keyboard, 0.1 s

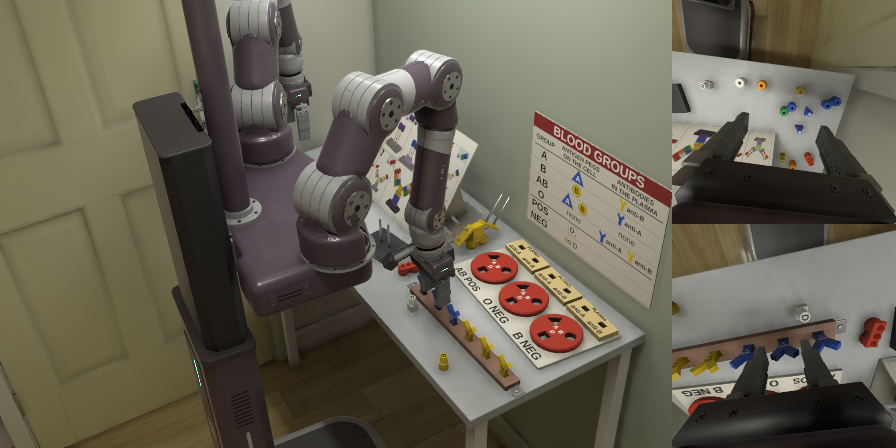R 121 1106 1269, 10 99 10, -46 -4 88, 46. L -179 964 1780, 0 100 0, -40 0 91, 94. Base. Camera 1164, -5 58 81, 100 8 0

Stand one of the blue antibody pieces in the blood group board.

R> a1 f3 w1
